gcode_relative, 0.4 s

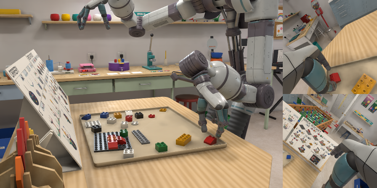R 650 -300 427, 0 0 -100, 100 0 0, 119, tips 21 -14 152, 30 130 154, 6 130 155. L 453 430 53, 0 0 -100, 19 -98 0, 24, tips 22 -27 153, 22 -89 155, 9 -54 93. Camera 1064 1140 390, -42 -88 -22, -90 43 -1

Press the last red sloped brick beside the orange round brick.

T1 G91 G1 X0.0 Y-0.2 Z0.0
T2 G91 G1 X0.2 Y-0.8 Z-17.7 A0.0 B0.0 C0.0 S23.6
